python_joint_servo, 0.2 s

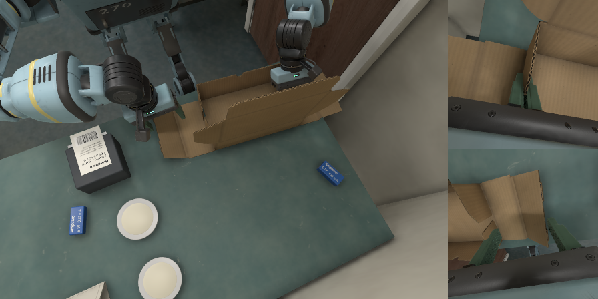R joints 129 27 -87 103 -82 82 -98, 494 -43 96, 2 22 -98, -9 -97 -22, 80. L joints 121 69 -94 119 -119 62 -129, 557 323 25, 54 -6 -84, -11 -99 0, 3. Torso joints 307. Base. Camera 820 -53 738, -28 18 -94, 41 91 5
right.servo_j([2.249, 0.475, -1.512, 1.796, -1.434, 1.432, -1.719])
right.gripper.move(0.080)
left.servo_j([2.106, 1.203, -1.644, 2.075, -2.084, 1.083, -2.243])
left.gripper.move(0.003)
torso.move(0.307)
base.move(0.000, 0.000, 0.000)

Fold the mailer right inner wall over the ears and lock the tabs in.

right.servo_j([2.192, 0.496, -1.564, 1.818, -1.502, 1.400, -1.725])
left.servo_j([2.076, 1.213, -1.657, 2.089, -2.158, 1.037, -2.200])
left.gripper.move(0.004)
torso.move(0.303)
base.move(0.000, 0.000, 0.001)
